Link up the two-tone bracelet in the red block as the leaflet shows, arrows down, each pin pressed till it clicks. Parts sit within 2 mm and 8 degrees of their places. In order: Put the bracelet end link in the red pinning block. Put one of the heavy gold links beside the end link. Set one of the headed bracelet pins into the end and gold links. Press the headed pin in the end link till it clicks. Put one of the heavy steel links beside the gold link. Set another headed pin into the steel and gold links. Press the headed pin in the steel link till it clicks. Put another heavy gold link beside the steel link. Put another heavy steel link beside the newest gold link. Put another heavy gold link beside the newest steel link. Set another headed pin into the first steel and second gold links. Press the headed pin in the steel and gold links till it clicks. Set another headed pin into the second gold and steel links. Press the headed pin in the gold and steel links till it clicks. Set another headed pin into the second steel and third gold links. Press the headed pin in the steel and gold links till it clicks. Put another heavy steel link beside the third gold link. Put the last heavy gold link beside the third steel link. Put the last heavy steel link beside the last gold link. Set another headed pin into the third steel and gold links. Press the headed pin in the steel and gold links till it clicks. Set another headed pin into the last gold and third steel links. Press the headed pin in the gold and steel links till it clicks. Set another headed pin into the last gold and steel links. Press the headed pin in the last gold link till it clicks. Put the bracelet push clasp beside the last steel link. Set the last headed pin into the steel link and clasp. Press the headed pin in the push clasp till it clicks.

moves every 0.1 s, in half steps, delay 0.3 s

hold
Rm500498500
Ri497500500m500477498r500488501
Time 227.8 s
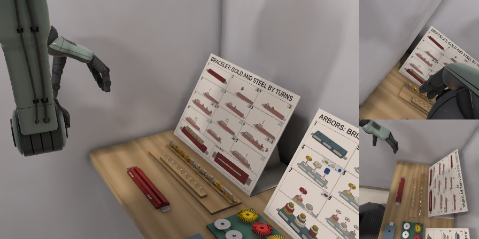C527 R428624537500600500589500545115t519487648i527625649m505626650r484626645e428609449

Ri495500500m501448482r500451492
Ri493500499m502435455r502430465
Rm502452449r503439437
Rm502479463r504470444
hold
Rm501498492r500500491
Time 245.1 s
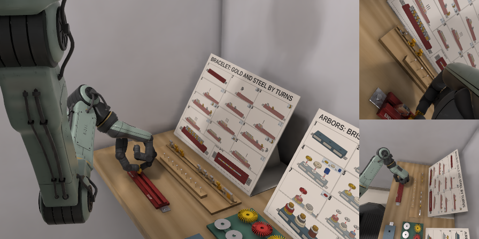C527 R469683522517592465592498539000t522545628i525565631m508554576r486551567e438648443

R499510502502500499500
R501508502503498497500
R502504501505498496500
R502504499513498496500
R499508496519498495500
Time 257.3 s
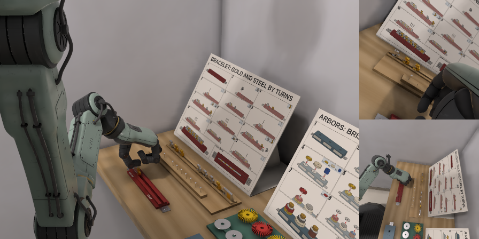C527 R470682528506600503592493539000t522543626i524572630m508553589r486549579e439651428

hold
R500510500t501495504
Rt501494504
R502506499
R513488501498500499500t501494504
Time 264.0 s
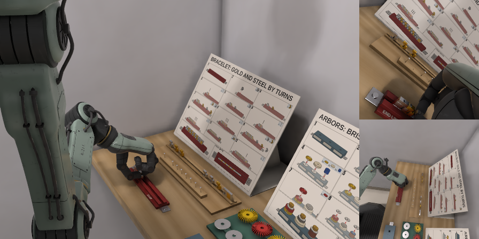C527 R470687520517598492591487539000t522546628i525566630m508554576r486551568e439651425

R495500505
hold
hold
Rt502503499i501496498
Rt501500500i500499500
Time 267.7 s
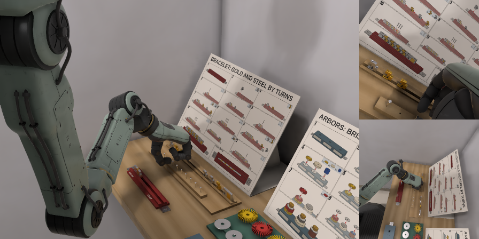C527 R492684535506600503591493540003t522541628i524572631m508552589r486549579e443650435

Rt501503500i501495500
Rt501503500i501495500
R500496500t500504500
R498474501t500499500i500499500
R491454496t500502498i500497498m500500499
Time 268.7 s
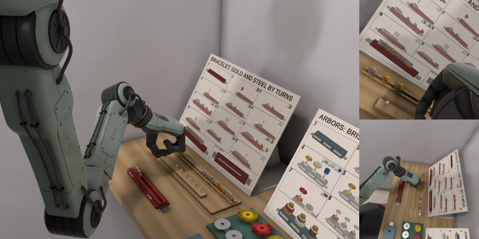C527 R488677533506600503591493540000t522547628i525563631m508552588r486549579e443650435

R454500477
R476502490
hold
R500500500
hold
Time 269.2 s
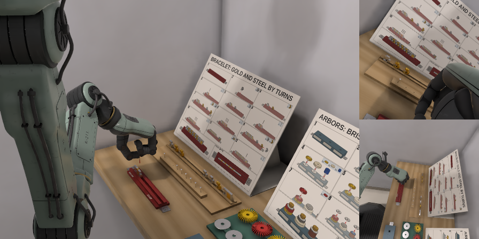C527 R468673524507600503592492539000t523547628i526563630m508552583r486550573e439651427

R500502500
R499510498502500501500
R501520496504500501500
R501522498504500499500
R500516500
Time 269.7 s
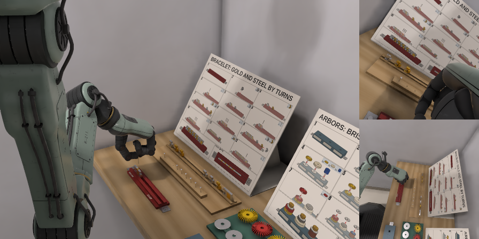C527 R468673524507600503592493539000t523547628i526563630m508552583r486550573e439651427

R500510500
R500508500
R500506500
R500506500
hold
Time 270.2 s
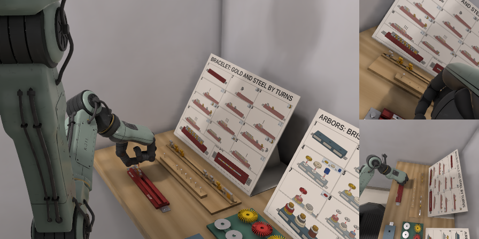C527 R468678523507600505592492539000t523547628i526563630m508552583r486550573e439652423

hold
hold
R500502500
R500504500
R499506498
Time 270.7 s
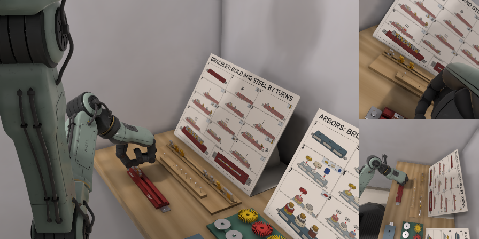C527 R468679523507600505592492539000t523547628i526563630m508552583r486550573e439652423

R499508498
R500510500
R500510500
hold
hold
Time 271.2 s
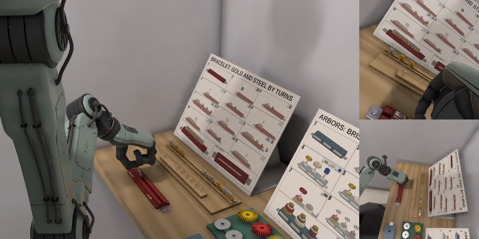C527 R468680523507600505592492539000t523547628i526563630m508552583r486550573e439652422

hold
hold
Rt500502499i500498499
Rt500501500i500499500
Rt500499500i500501500
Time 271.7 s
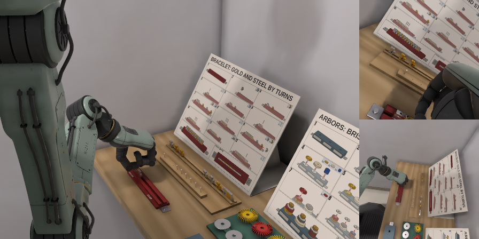C527 R468681523507600505592492539000t522547628i526563630m508552583r486550573e439652422

hold
Rt500498500i500502500
Rt500498500
Rt500496500i500504500
Rt500495500i499507500m500500502r500499502
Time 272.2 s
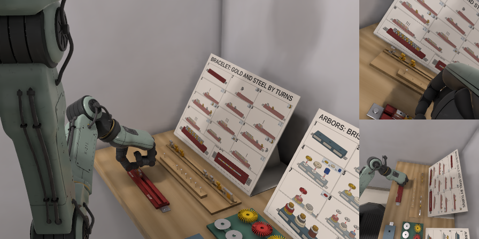C527 R468681523507600505592492539000t522546628i526564630m508552583r486550573e439652422

Rm500500504r500499504
Rt500498501m500500505r500499505
Ri499502501m500500504
R502494501498500501500m500500503r500500502
R503486503496500501500r500500501
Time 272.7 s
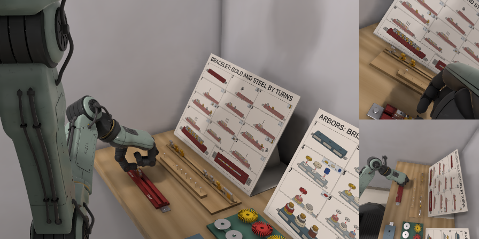C527 R468681523507600505592492539002t522541628i525571630m508552585r486549576e439652422

R510488507496500501500r500500501
R518496512
R515502510
R508506506
R502510501
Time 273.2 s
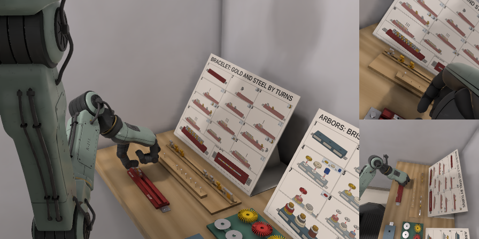C527 R470679524506600503592493539003t522541629i524572631m508552589r486548579e439651424

R500514500
R500516500
R500514500t500499501
R502516499t500498502
R500518500
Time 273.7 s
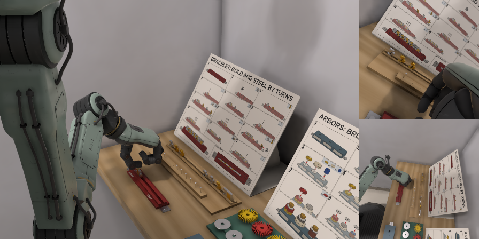C527 R471681525506600503592493539001t522542628i524572631m508552589r486549579e439651426

R500520500t500496503
R500518500
Rt500495504
hold
Rt500495504
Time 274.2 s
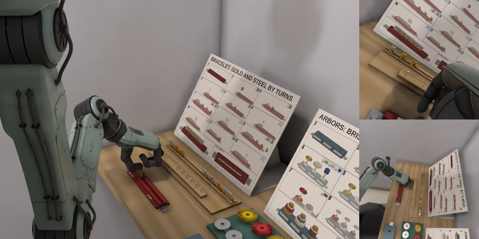C527 R471684526506600503592493539000t522543627i524572631m508552589r486549579e439651425

Rt500495504
hold
hold
R508488506498500499500t500495505
R519468517496500499500t500494505
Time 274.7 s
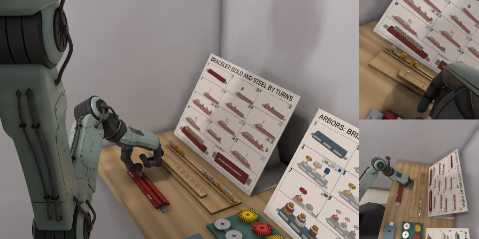C527 R471684526506600503592493539002t522542628i524572631m508552589r486549579e439651425

R540470541494500500500t500498501
R562484558489500499500t500503498
R573492567487498499500t500504497
R573492569487498499500
R570492566489498497500
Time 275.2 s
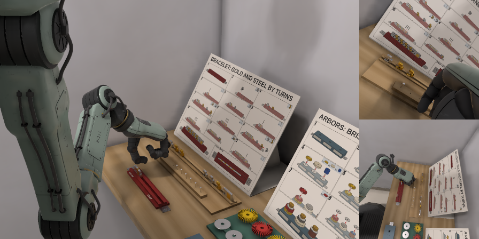C527 R478679531506600499592495539007t522537632i524572631m508552589r486549579e440651432

R565494561491500496500t500501499
R547506543493500498500
R528516525
R511514511
hold
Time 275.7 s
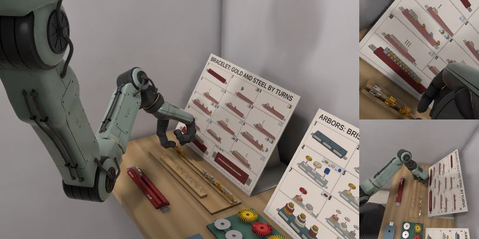C527 R497677548507599487592499540003t522541629i524572631m508552589r486549579e448644456

hold
R500516500
R500532500
R499534498
R499526498
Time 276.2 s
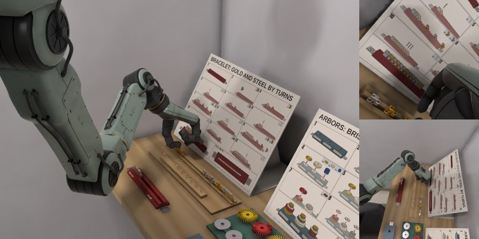C527 R499680550507599487591499541002t522541629i524572631m508552589r486549579e449642460

R499514498
hold
hold
Rt500501500i500498500
Rt500504500i500495500
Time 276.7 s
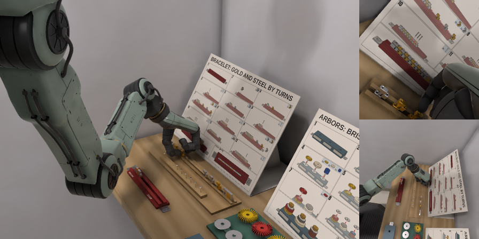C527 R499687550507599487591499541002t522541629i524572631m508552589r486549579e449643458

hold
Rt500504500i501495500
Rt500503500i501495500
Rt500499499i500499499
Rt500502498i500497498m500500499r500500499
Rt501505497i501495496m500500496r500500496
R500496500t501507497i501494497
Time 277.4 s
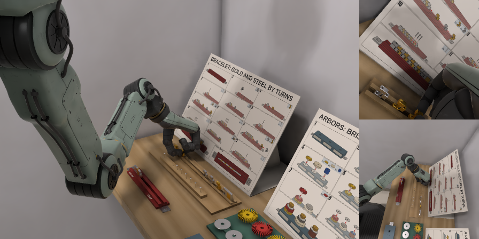C527 R499687550507599487591499541000t522545629i525567631m508552589r486549579e449643458

R500476500m500500496r500500496
R498454494t501507497i501494497m500500496r500500497
R482458466m500500496r500500497
R463474434m500500496r500501497
R452488418498500499500i501493497m500500496r500501497
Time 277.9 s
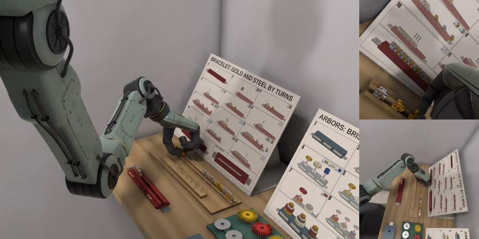C527 R499685550507599487591499541000t522545628i525566630m508552585r486549575e449642459

R447496415493500498500
R441504423484502496500m500500497r500501497
R433508431477502492500
R430510436474502489500m500501498r500501498
R436512443475502490500
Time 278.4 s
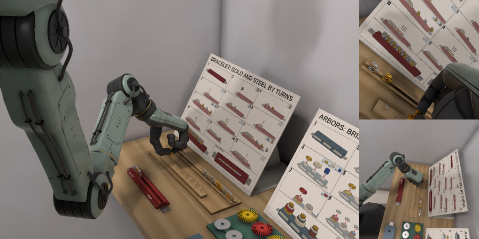C527 R489678533508599486591498541000t522545628i525566631m508552579r486550571e444648445

R452522463479502493500m500501499r500501499
R471528485489502497500
R487520497494502500500
hold
hold
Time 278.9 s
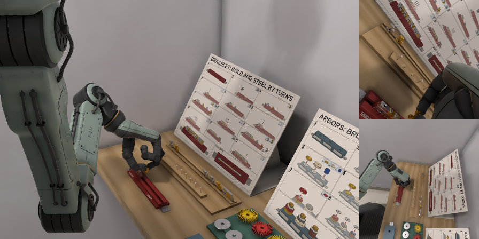C527 R473681517516593468592498540000t522545628i525566631m508553576r486551568e439650438

hold
R500506500502500501500
R499510502504500501500
R501508502506500498500
R502504501505498496500
